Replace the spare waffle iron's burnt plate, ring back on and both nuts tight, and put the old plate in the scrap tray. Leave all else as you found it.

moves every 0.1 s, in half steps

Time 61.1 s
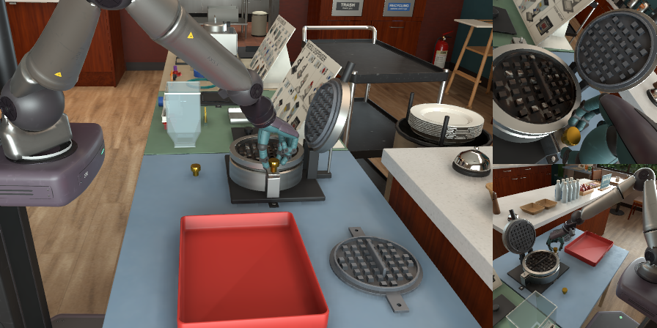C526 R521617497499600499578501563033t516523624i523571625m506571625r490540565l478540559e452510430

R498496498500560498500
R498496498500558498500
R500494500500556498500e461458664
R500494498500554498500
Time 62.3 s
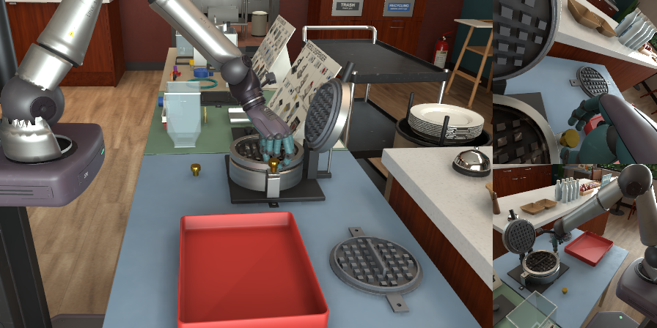C526 R522616497501600500571500430033t516523624i523571625m506571625r490540566l479540559e437502498

R494502501498634502500
R494504501500634502500e564572540
R494504501500616502500t500504500i500496500m500495500
R496504500500580504500
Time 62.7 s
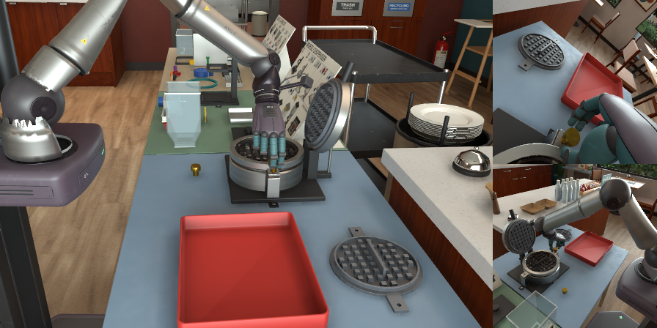C526 R522616498501600500503500400029t516525624i523569625m506569625r490540566l479540559e446514506

R496502498500542504500t499504500i500496500m500495500
Rt499504500i500496500m500495500
Ri500496500m501500500
Rt500499500i500501500m501500500
Rt501506498i500498499m500497498r500500499
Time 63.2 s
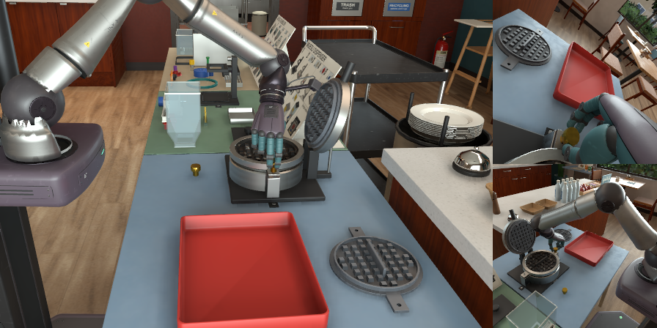C526 R522617498500600500492500400024t515527624i524566625m507566625r490540566l479540559e449517507

Rt501514496i499494498m499492497r500500497l500500497
Rt502519494i499491497m499490496
R498498498500496500500r500500497
R498498498500460500500i499491498m500491497r500500497l501501498
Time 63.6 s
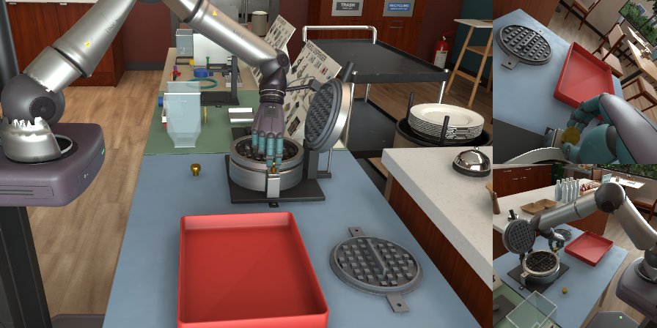C526 R522617498500600500494500400020t515530624i524565625m506564625r490540562l479540556e449517507

R498498496500416500500t501517495l501501498
R498498496502382498500r500500497l501501498
R498498496502370498500m500492497r500501497l500500498
R498498498500368500500
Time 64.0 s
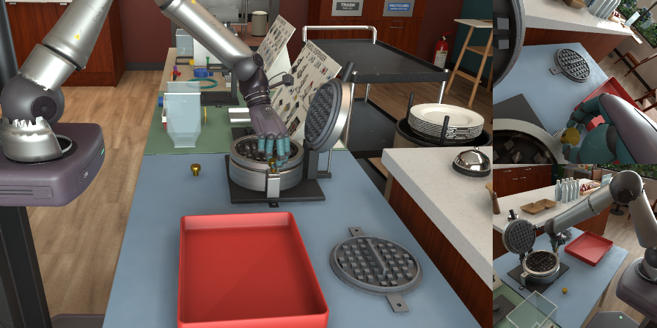C526 R522617498500600500558500419020t515529624i524564625m506564625r490540559l479541554e440507503

R498498498500366500500t501519494r500501497l500500498
R498498498500368500500
R498498496502372498500
R498498498502394498500t501518494r500501499l500501499
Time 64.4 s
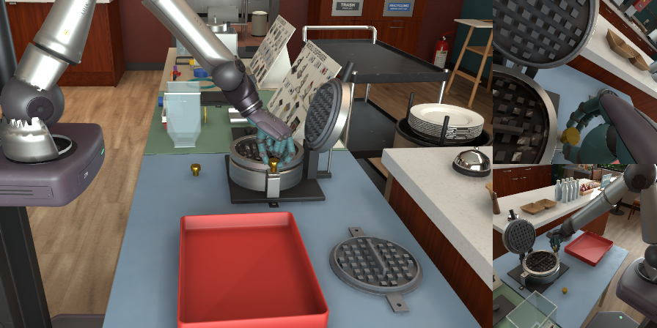C526 R521617497499600499597501476020t515529624i524564625m506564625r490541557l478541552e436499491

R498498498502420498500
R500498498502440500500
R500498498502448500500r500502499
R500498496502450500500e536508366
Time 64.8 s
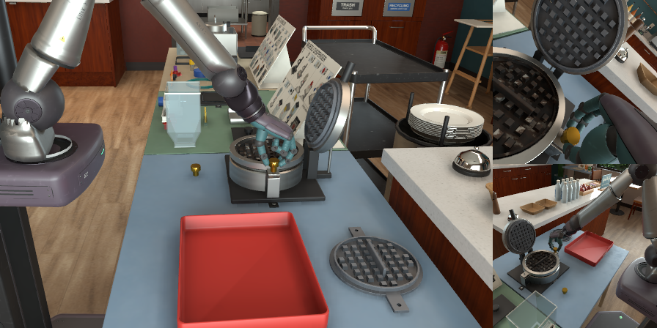C526 R521617497500600499597501524020t515530624i524564625m506564625r490543556l478542551e442497473

R500498496502448500500
R500498498500448500500e537536340
R500498498502448500500e535552338
R500498498502448500500
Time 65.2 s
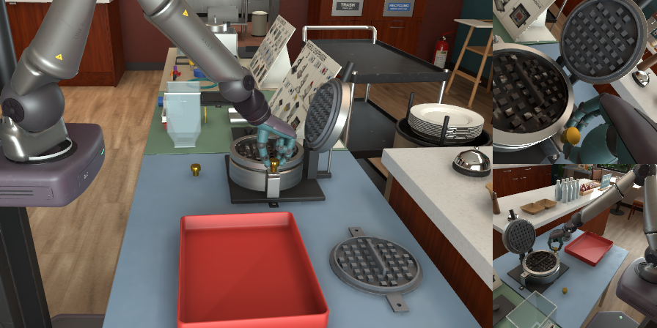C526 R521617497500600499585501553020t515530624i524564625m506564625r490543556l478542551e448502447

R500496498502446500500e529578353
R500498498502436500500
R500496498500420500500
R502496498502406500500
